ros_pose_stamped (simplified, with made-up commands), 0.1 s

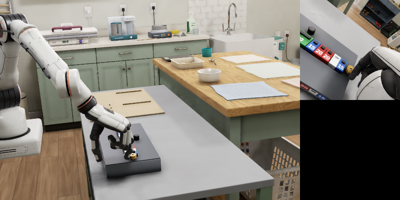R 456 -503 83, -5 0 -100, 100 -2 -5, 47, tips 22 18 176, 21 112 178, 9 62 105, -14 57 94, -30 55 85. Base. Camera 334 -1684 605, 20 94 -27, 97 -23 -5
pose: {position: {x: 0.4555, y: -0.5027, z: 0.0827}, orientation: {x: -0.716, y: -0.698, z: 0.019, w: 0.018}}
gripper: {position: 0.0471}
thumb: {thumb_x: 0.0215, thumb_y: 0.0184, thumb_z: 0.1762}
index: {index_x: 0.0208, index_y: 0.1118, index_z: 0.1779}
middle: {middle_x: 0.0090, middle_y: 0.0620, middle_z: 0.1053}
ring: {ring_x: -0.0141, ring_y: 0.0573, ring_z: 0.0939}
little: {little_x: -0.0300, little_y: 0.0553, little_z: 0.0848}
base: {forward: 0.0000, left: 0.0000, turn_left: 0.000}

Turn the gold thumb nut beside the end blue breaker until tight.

pose: {position: {x: 0.4537, y: -0.5116, z: 0.0824}, orientation: {x: -0.713, y: -0.701, z: 0.020, w: 0.021}}
gripper: {position: 0.0466}
thumb: {thumb_x: 0.0216, thumb_y: 0.0186, thumb_z: 0.1763}
index: {index_x: 0.0219, index_y: 0.1113, index_z: 0.1780}
middle: {middle_x: 0.0090, middle_y: 0.0619, middle_z: 0.1054}
ring: {ring_x: -0.0141, ring_y: 0.0574, ring_z: 0.0941}
little: {little_x: -0.0295, little_y: 0.0554, little_z: 0.0847}
base: {forward: 0.0000, left: 0.0002, turn_left: 0.000}
